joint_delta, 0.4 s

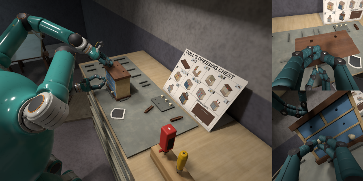R joints 142 -8 -139 92 70 -108 -77, 539 -23 95, 84 -53 11, -41 -76 -51, 0, tips 0 -8 145, 12 11 147, -12 6 145. L joints 141 54 -101 108 -104 38 -35, 578 -58 198, 52 -50 -69, -69 -72 0, 0, tips 0 4 143, 12 -1 145, -12 0 144. Torso joints 379. Base. Camera -87 -716 689, 66 46 -60, 57 -82 0

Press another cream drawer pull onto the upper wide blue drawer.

R498506494498494507497500t500506497i500491497m500497499 L499499500500499500500501t500486492i500511494m500510495 B500500500
